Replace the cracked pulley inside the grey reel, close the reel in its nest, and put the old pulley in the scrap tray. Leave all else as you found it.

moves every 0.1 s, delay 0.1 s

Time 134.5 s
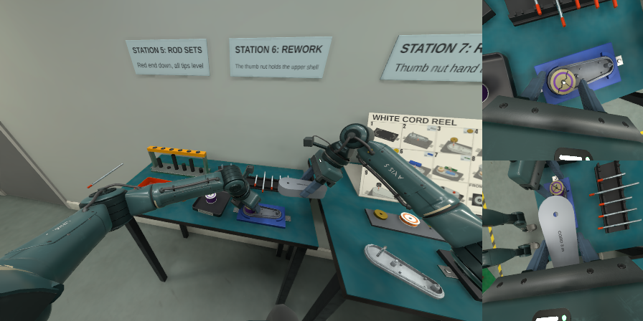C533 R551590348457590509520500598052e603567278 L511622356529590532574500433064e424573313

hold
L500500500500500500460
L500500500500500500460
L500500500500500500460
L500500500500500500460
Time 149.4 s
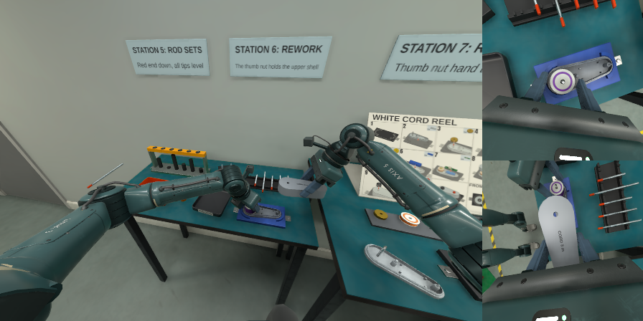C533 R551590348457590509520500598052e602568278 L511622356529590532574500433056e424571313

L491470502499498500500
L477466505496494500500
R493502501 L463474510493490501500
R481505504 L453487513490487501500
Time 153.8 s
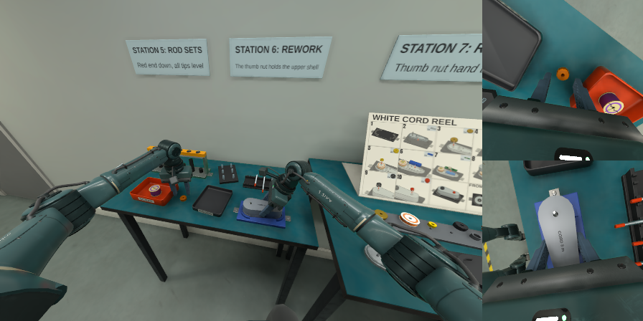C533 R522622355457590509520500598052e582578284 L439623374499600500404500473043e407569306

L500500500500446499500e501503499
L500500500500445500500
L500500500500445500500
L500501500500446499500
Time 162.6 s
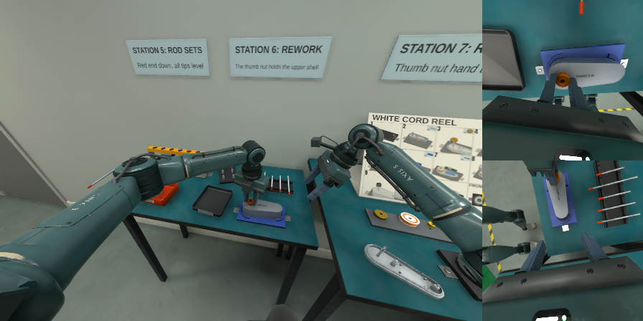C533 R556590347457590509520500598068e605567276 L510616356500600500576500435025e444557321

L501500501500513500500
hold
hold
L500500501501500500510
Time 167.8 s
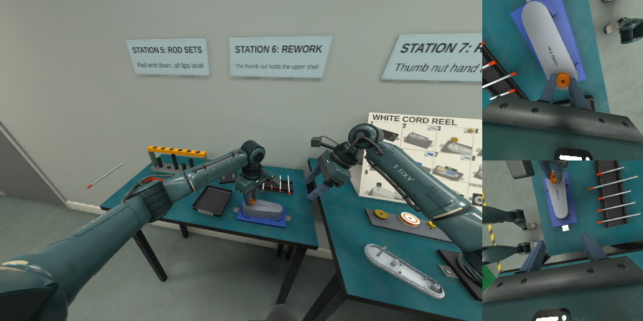C533 R556590347457590509520500598068e605567276 L511616356500600500414500448025e446570317

L500500500501557501500
L500500500501556501500e497491503
L500500500500556501500
L500500501500556501500
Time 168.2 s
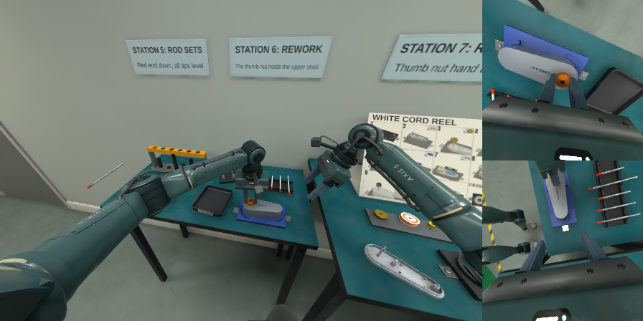C533 R556590347457590509520500598068e605567276 L511616356500600500404500528025e446567319

L500500500500556501500
L500500500500556501500e499491503
L500500500500556500500
L500500500500556500500
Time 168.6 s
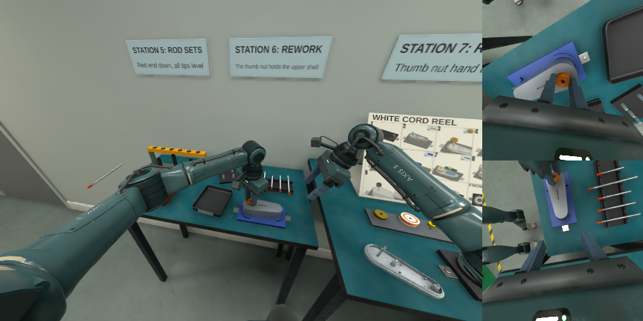C533 R556590347457590509520500598068e605567276 L511616356500600500454500589025e445564319

L500500500501557500500
L501500500501556501500
L501500500501556501500e500492502
L501500501500557500500
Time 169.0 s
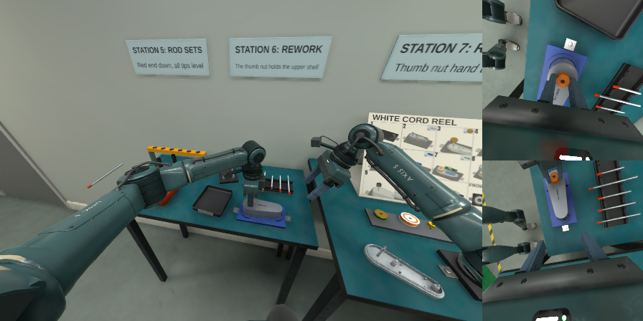C533 R556590347457590509520500598068e605567276 L511616356499600500534500594025e445561320

L500500501500557500500
L500500501501556500500
L500500501501556500500
L500500501501556500500e499493502
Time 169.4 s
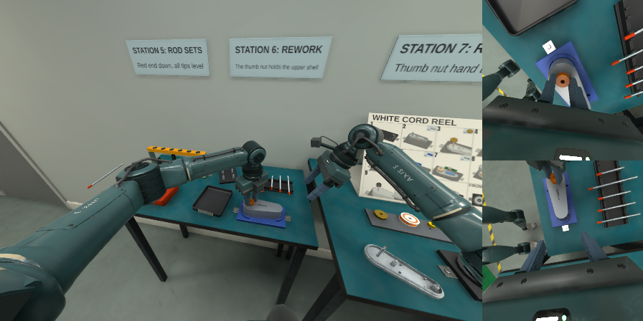C533 R556590347457590509520500598068e605567276 L511616356499600500592501539025e444560321

L501500501501556500500
L501500501501557500500
L501500501500556500500
L501500501500556500500
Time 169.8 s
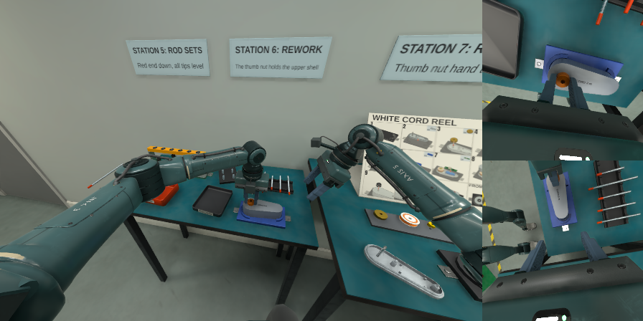C533 R556590347457590509520500598068e605567276 L511616356499600500592501460025e445558321

L501500500501544500500
L501500500501523499500
hold
hold
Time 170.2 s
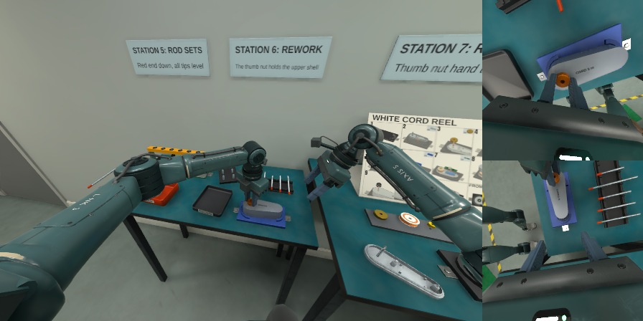C533 R556590347457590509520500598068e605567276 L511616356499600500568500427025e444557321

hold
L501500500500499499510
hold
hold
L500500500500500500500
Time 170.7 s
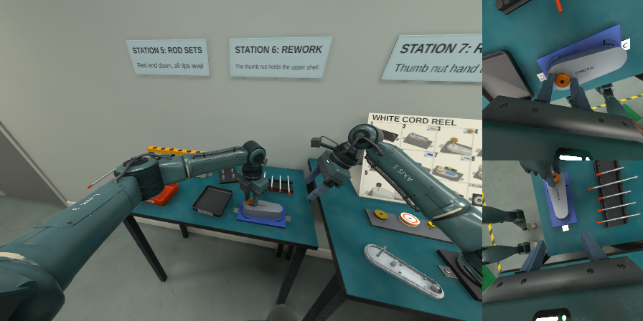C533 R556590347457590509520500598068e605567276 L511616356500600500568500427035e444557321

L500500500500488500500
L500500500500466500500e500500500
L500500500500450500500
L500500500500444500500
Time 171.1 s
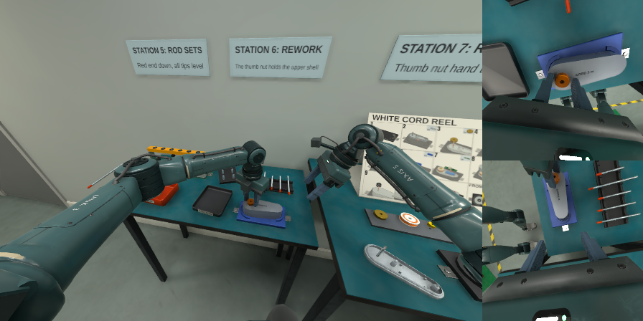C533 R556590347457590509520500598068e605567276 L511616356500600500588500452035e444557321

L500501500500444499500
L500500500500444499500e500502500
L500500500500443500500
L500500500500443500500
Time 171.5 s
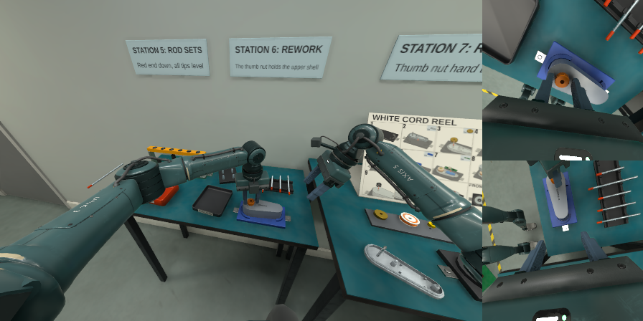C533 R556590347457590509520500598068e605567276 L511616356500600500595500531035e444559321

L500500500499444500500
L500500500500444499500
L500500500500443499500e501503500
L500500500500444500500
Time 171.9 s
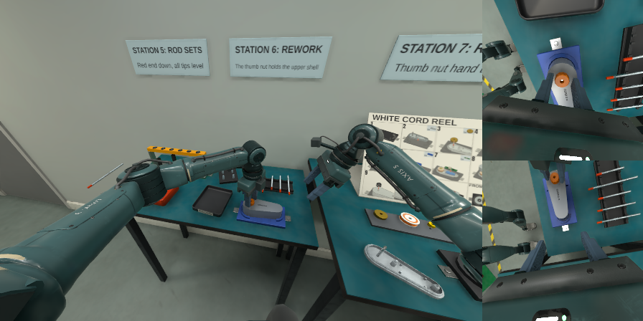C533 R556590347457590509520500598068e605567276 L511616356500600500542500591035e444561320

L500500500500444500500
L500501499500444499500
L500500500500444499500
L499500500499444500500
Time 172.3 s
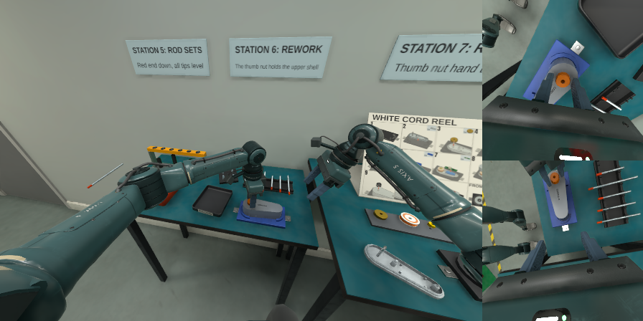C533 R556590347457590509520500598068e605567276 L511616356500600501463499593035e445564319

L500500500499443500500e502503499
L500500500500443499500
L500500500500444500500
L500501500500444500500
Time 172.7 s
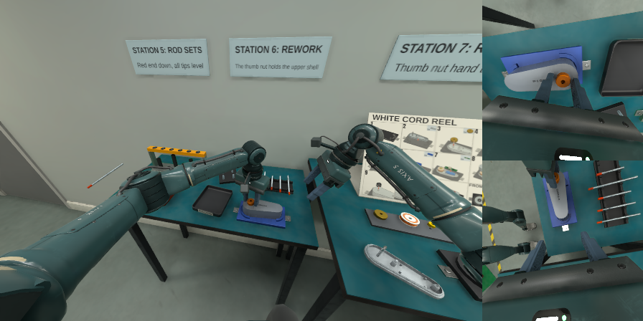C533 R556590347457590509520500598068e605567276 L511616356500600500407500536035e446566319

L500500500500444500500
L500500500500444499500
L500500500500444499500e502506498
L500500499500444500500
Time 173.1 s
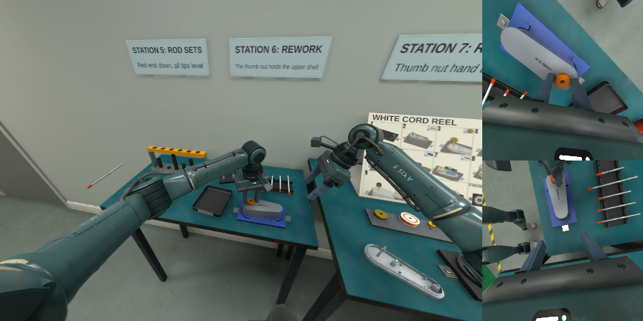C533 R556590347457590509520500598068e605567276 L511616356500600500410500456035e447570317

L500500500500444500500
L501500500500444499500
L500501500500444500500
L500500500500444500500e504507497
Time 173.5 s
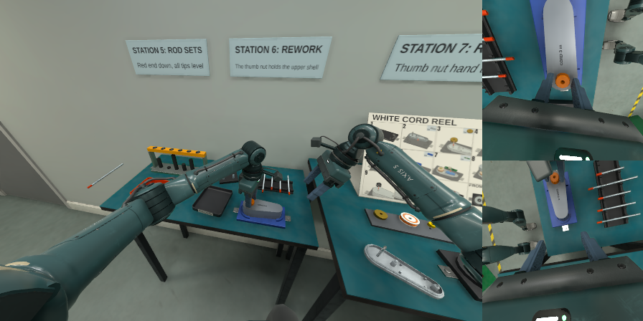C533 R556590347457590509520500598068e605567276 L511616356500600500471500404035e449574316

L500500500500456500500
L500500500500478500500
hold
hold
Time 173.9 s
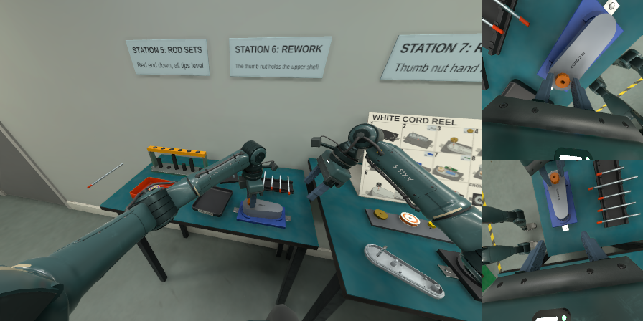C533 R556590347457590509520500598068e605567276 L511616356500600500520500402035e450575315

hold
L499500500500500500465
hold
L500500500
hold
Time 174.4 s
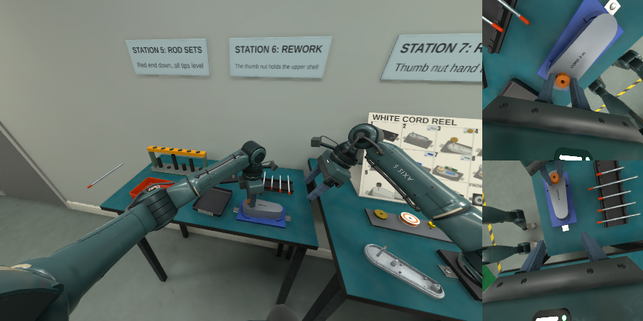C533 R556590347457590509520500598068e605567276 L511616356500600500520500402026e449575315

hold
hold
L500500500500513500500
L500500500500534500500
L500500500500550500500
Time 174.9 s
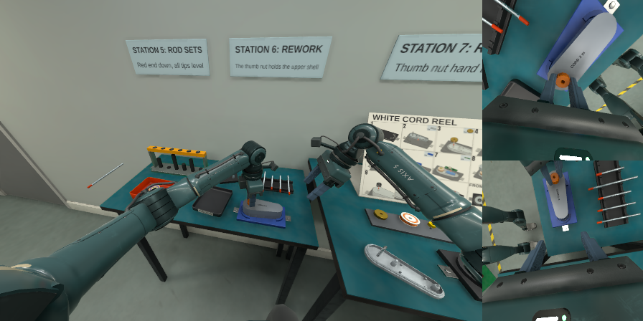C533 R556590347457590509520500598068e605567276 L511616356500600500507500400025e449574315

L501500500500556500500e495489505
L501500500500556500500
L500500500500556500500
L500500500500556500500
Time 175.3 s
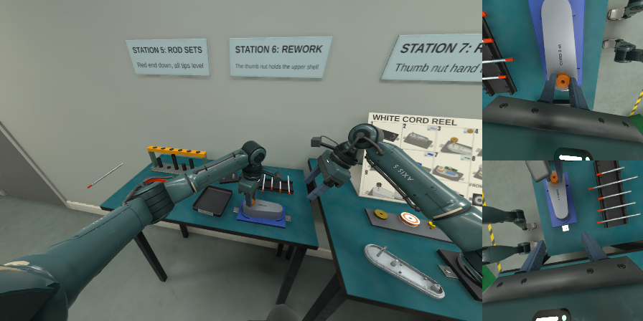C533 R556590347457590509520500598068e605567276 L511616356500600500434500425025e447571317

L500500500500556500500
L501500500501557501500e496490503
L501500500501556501500
L501500500500556500500
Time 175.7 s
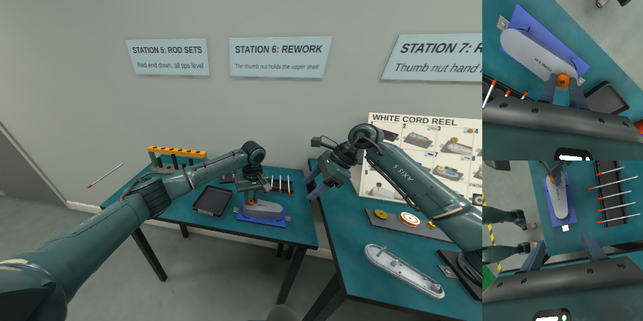C533 R556590347457590509520500598068e605567276 L511616356500600501400500498025e446567318

L500500500500556500500
L500500500500556500500
L501500500500557501500
L501500500500556501500e500490503
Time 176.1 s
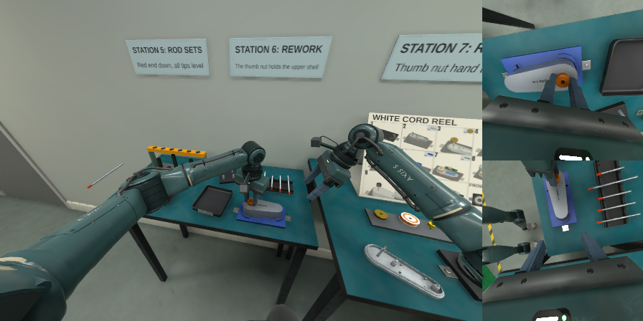C533 R556590347457590509520500598068e605567276 L511616356500600500430500571025e445565319

L501500500500557500500
L500500500500557500500
L500500500501556500500
L501500500501557500500
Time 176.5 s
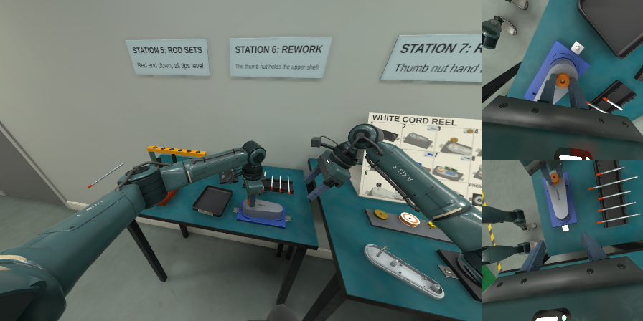C533 R556590347457590509520500598068e605567276 L511617356500600500504500600025e445562320

L501500500500556500500
L501500501500557500500
L501500500500556500500e499492502
L501500500501556500500
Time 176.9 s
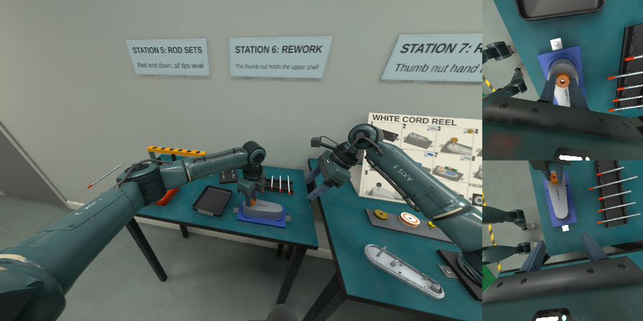C533 R556590347457590509520500598068e605567276 L511617356499600500576501565025e445560321

L501500500501557500500
L501500500500557500500
L501500501500556500500
L501500500500557500500
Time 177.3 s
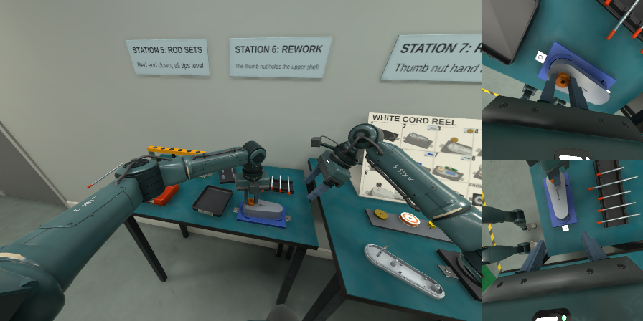C533 R556590347457590509520500598068e605567276 L511617356499600500599501489025e445558321

L501500500500557500500e499494501
L501500500500544500500
L501500500500522499500
hold
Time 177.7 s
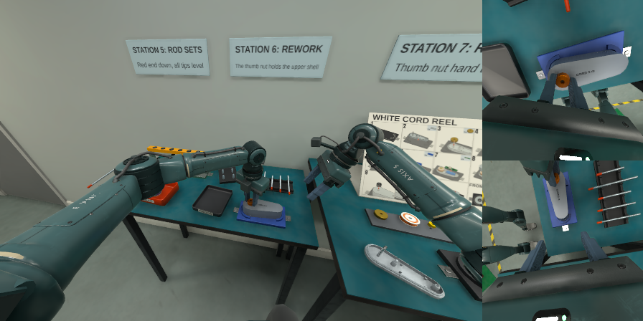C533 R556590347457590509520500598068e605567276 L511616356499600500569501428025e444556321

hold
L501500500500500500510
hold
hold
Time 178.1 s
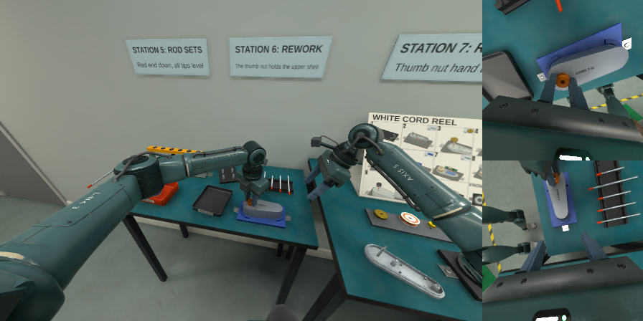C533 R556590347457590509520500598068e605567276 L511617356499600500567500426030e445556321

hold
L499500500500495499500
L500500500500477499500
L500500500500457500500
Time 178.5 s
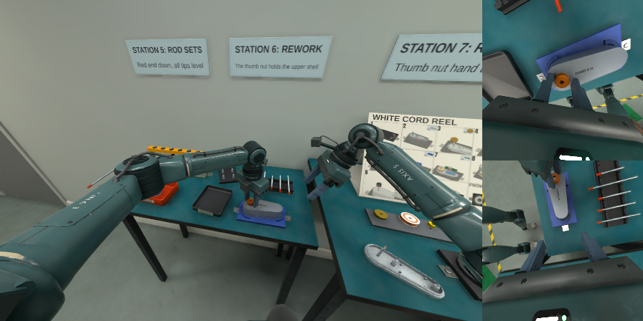C533 R556590347457590509520500598068e605567276 L511616356500600500572500431035e444557321

L500500500500446500500
L500500500500444500500e500502499
L500500500500444499500
L500500501500443500500
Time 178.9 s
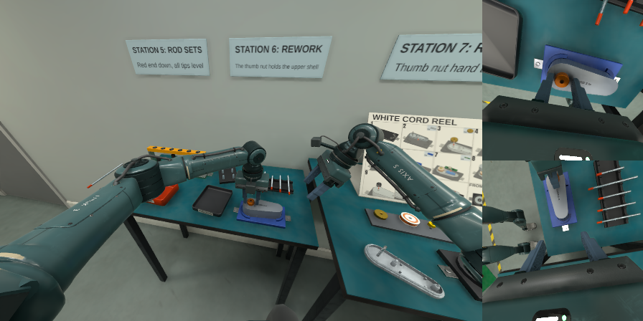C533 R556590347457590509520500598068e605567276 L511617356500600500600500500035e444558321

L499501500500443500500
L500500500500444500500
L500500500500444499500e500502500
L500500500500443499500
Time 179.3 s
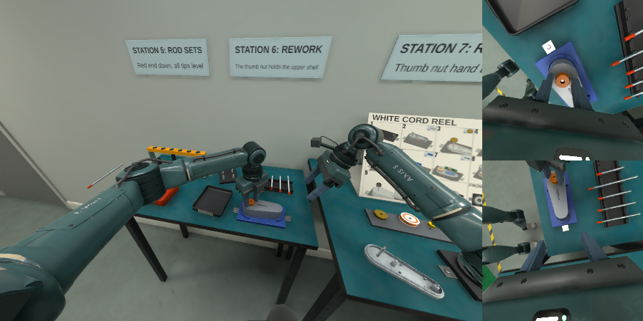C533 R556590347457590509520500598068e605567276 L511617356500600500568500573035e445561320

L500500500500444500500
L500500500499444500500
L500500500500443499500
L500500500500444499500
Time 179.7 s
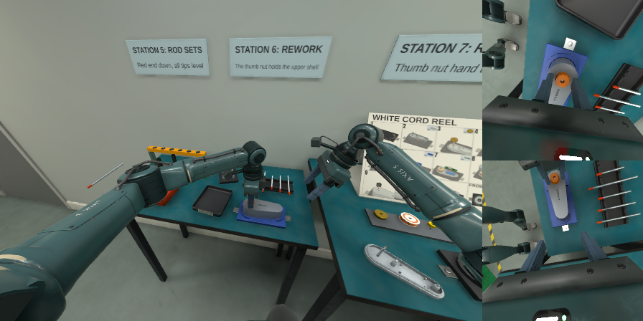C533 R556590347457590509520500598068e605567276 L511617356500600500493500600035e445563320

L500500500500444500500e502504499
L500500500500444500500
L500500500500443500500
L500500499500444499500
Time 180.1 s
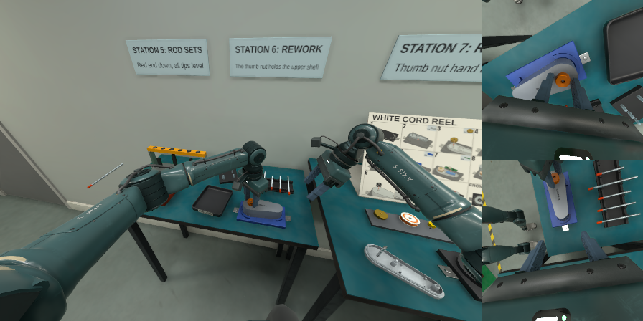C533 R556590347457590509520500598068e605567276 L511616356499600501422499563035e446565319

L500501500500444499500e501506498
L500500500500444499500
L500500500500443500500
L500500500500444500500
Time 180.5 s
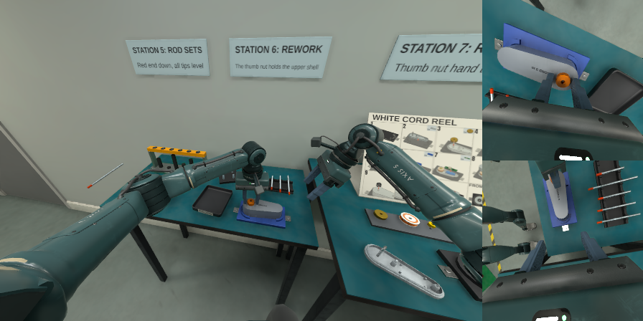C533 R556590347457590509520500598068e605567276 L511617356500600500401500486035e446569318

L500500500500444499500
L500501500500444499500e502507497
L500501500500444499500
L500500500500444500500
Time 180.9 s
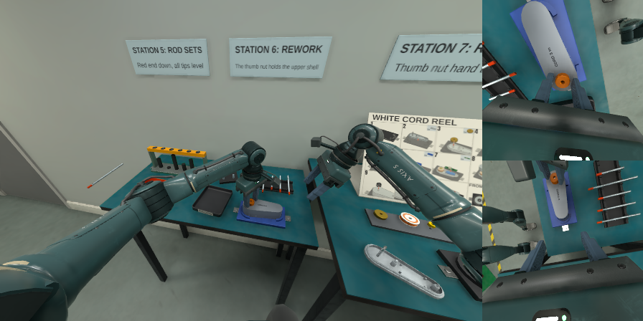C533 R556590347457590509520500598068e605567276 L511617356500600500443500418035e448572316

L500500499500444500500
L500500500500448500500e503506497
L500500500500467500500
L500500501500487500500
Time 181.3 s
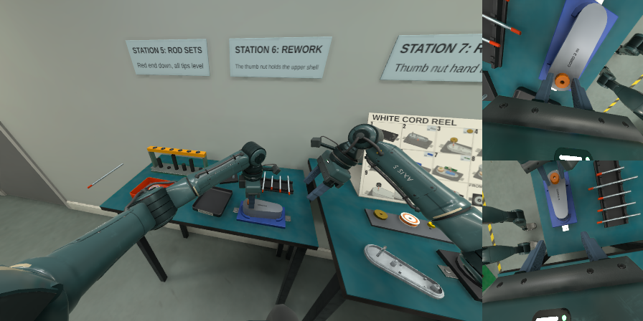C533 R556590347457590509520500598068e605567276 L511617356499600500515500401035e449575315

L500500500
hold
L500500500500500500465
L500500500
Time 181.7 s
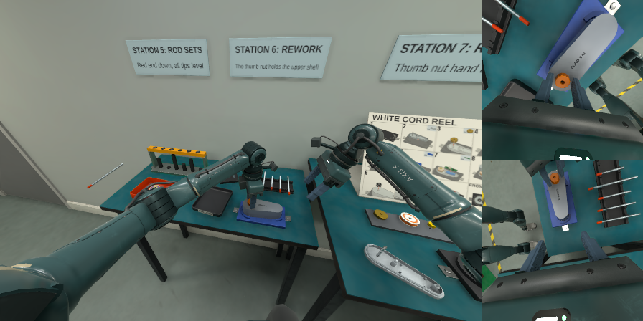C533 R556590347457590509520500598068e605567276 L511617356500600500520500402035e449575315

hold
hold
L500500500500504500500
L500500500500523500500
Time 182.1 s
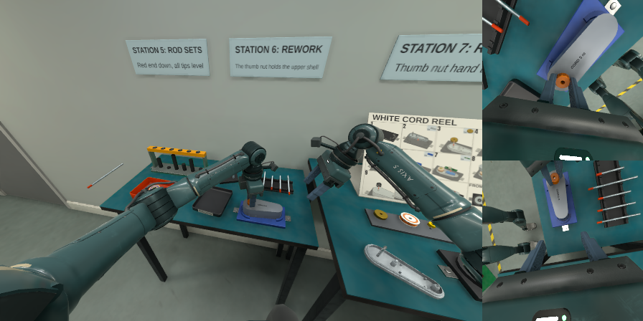C533 R556590347457590509520500598068e605567276 L511617356499600500519500402025e449575315

L500500500500543500500
L500500500500554500500
L500500500500556500500
L500500500500557500500e495489505
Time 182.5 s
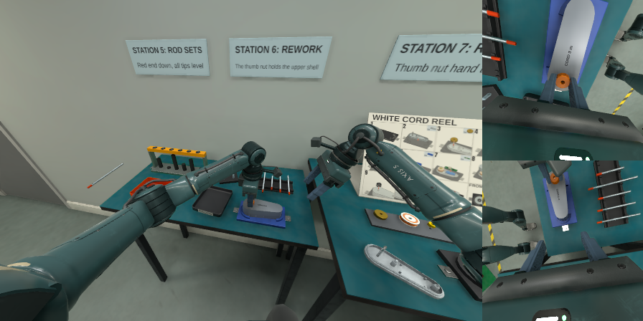C533 R556590347457590509520500598068e605567276 L511617356500600500459500409025e448572316

L500500500500556501500
L500500500500556501500
L500500500500556500500
L500500500500556500500
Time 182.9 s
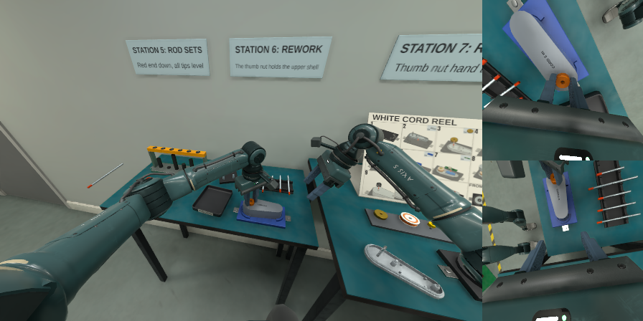C533 R556590347457590509520500598068e605567276 L511617356500600500405500468025e446568318

L500500500501556501500
L501500500501556501500e498490503
L501500501500557501500
L501500501500557500500
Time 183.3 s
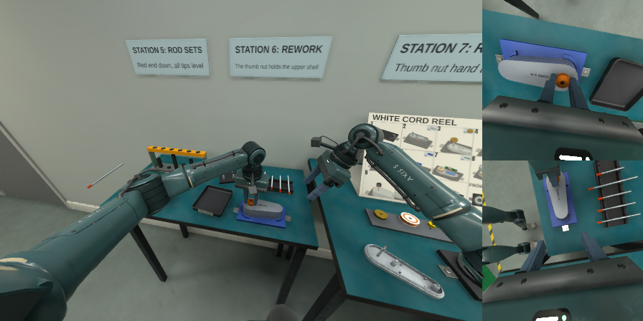C533 R556590347457590509520500598068e605567276 L511617356500600500412500547025e446565319

L500500500501556500500
L501500500501556500500
L501500501501556500500
L501500501500557500500e500491503
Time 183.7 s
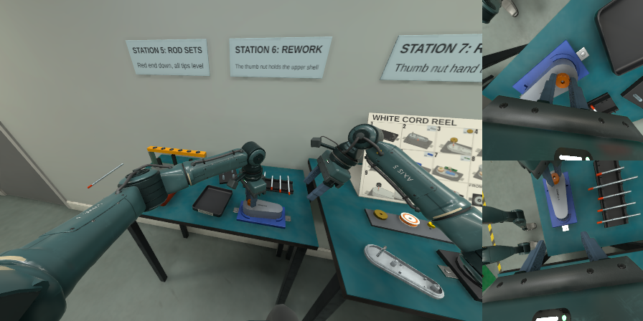C533 R556590347457590509520500598068e605567276 L511617356500600500474500597025e445563320

L501500500501556500500
L501500500501556500500
L501500500501556500500
L501500500500557500500
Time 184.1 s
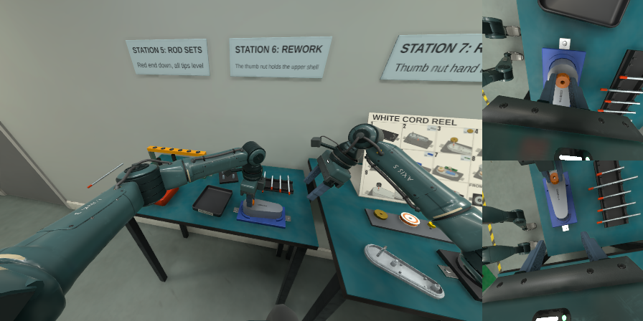C533 R556590347457590509520500598068e605567276 L511617356500600500553500585025e444560320

L501500500500557500500
L501500500500556500500e500492502
L501500500500556500500
L501500500500556500500
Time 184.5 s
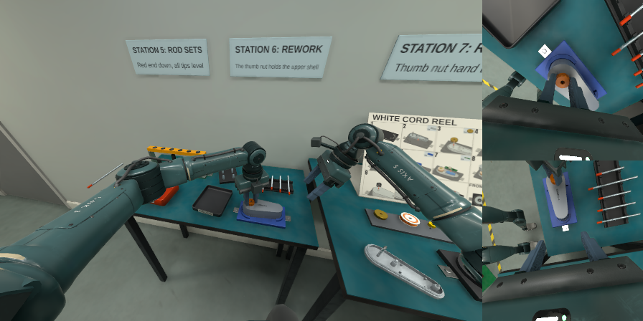C533 R556590347457590509520500598068e605567276 L511617356499600500598501519025e445558321

L501500500500556500500
L501500500500556500500
L501500500500553500500
L501500500500534499500
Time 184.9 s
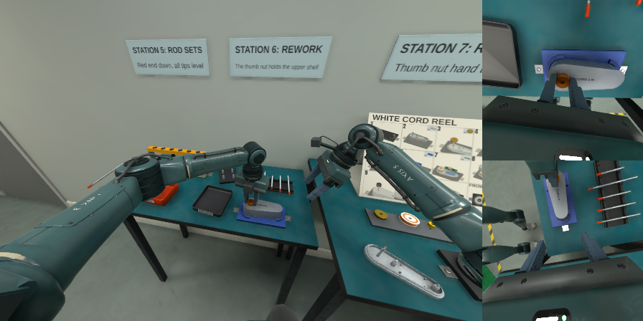C533 R556590347457590509520500598068e605567276 L511617356499600500581501442025e445557321

L501500500500513499500
hold
hold
L501500500500499499510
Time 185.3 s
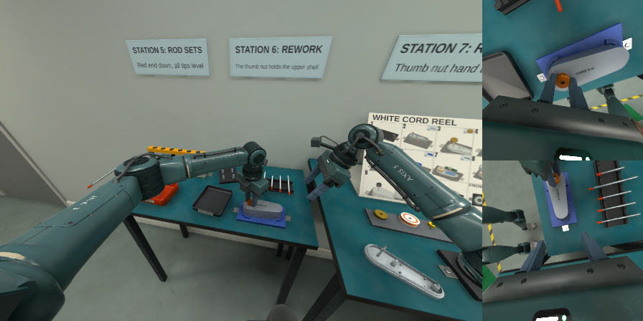C533 R556590347457590509520500598068e605567276 L511617356499600500567501426025e445557321

hold
hold
L499500500500500500500
L499500500500496500500
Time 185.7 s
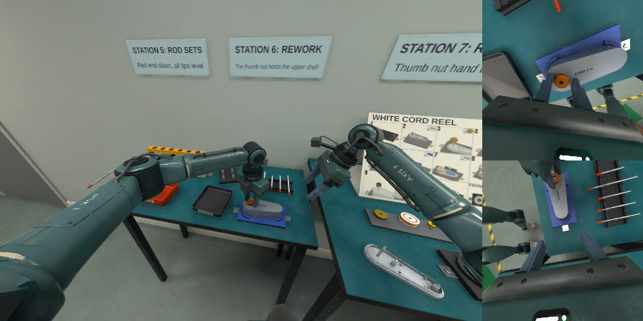C533 R556590347457590509520500598068e605567276 L511617356500600500568500427035e444557321

L499500500500477500500e500497501
L499500500500457500500
L500500500500446500500
L500500500500443499500
